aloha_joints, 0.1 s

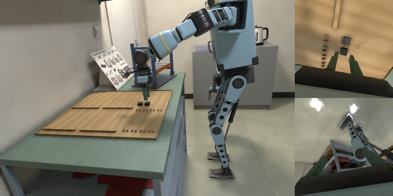R joints -17 8 28 53 64 -60 61, 28 -334 513, 17 52 -84, -77 60 22, 110. L joints 100 65 -120 67 -77 65 -2, 450 577 907, -1 -1 -100, -1 -100 1, 34. Torso joints 512. Base. Camera 196 1519 1271, 24 -90 -36, -97 -22 -10
[1.753, 1.134, -2.098, 1.167, -1.339, 1.129, -0.034, 0.31, -0.288, 0.131, 0.491, 0.928, 1.109, -1.052, 1.064, 1.00, 0.512, 0.000, 0.000, 0.000]

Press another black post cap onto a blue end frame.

[1.738, 1.127, -2.097, 1.156, -1.336, 1.117, -0.038, 0.31, -0.288, 0.131, 0.492, 0.927, 1.110, -1.052, 1.063, 1.00, 0.512, 0.000, 0.000, 0.000]
